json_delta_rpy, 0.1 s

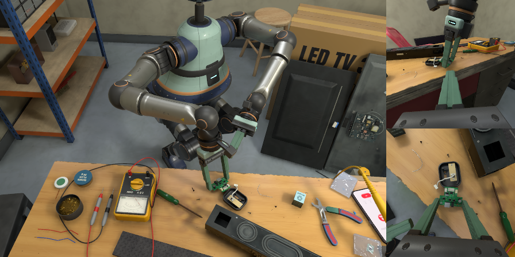R 551 -370 753, 32 -3 -95, -10 -99 0, 57. L 508 -272 765, 36 -91 -23, -93 -37 1, 0. Camera 868 -744 1521, -51 44 -74, 65 76 0

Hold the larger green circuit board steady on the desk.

{"right": {"position": {"x": -1.7, "y": 0.1, "z": -0.6}, "rotation": {"roll": 0.4, "pitch": 2.7, "yaw": 0.6}, "grip": 0.67}, "left": {"position": {"x": 0.0, "y": 0.1, "z": 0.0}, "grip": 0.02}}
